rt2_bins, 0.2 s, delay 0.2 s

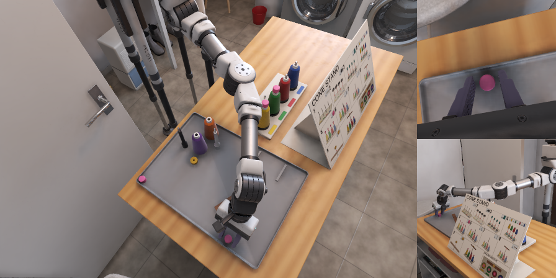R 921 -351 26, 16 -48 -86, -95 -31 0, 37. Base. Camera 1020 -397 820, -45 23 -86, 60 79 -11

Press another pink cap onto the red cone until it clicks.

0 128 128 128 128 128 128 255 128 128 128
